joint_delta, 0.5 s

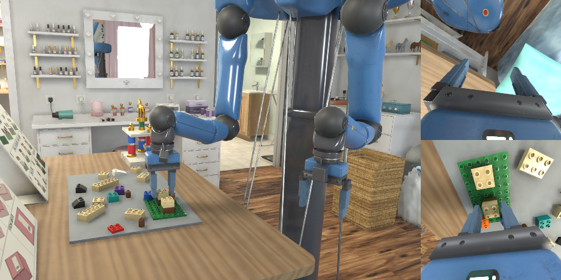R joints -1 -2 111 0 -108 121, 413 -208 53, 0 0 -100, 87 -49 0, 43. L joints 1 -29 137 0 -107 -1, 250 219 78, 0 0 -100, 0 100 0, 94. Torso joints 712. Base. Camera 1091 534 424, -75 -62 -20, -64 77 3

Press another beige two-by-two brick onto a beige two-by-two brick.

R505505530500465497500 L500500500500501500500 B500500500
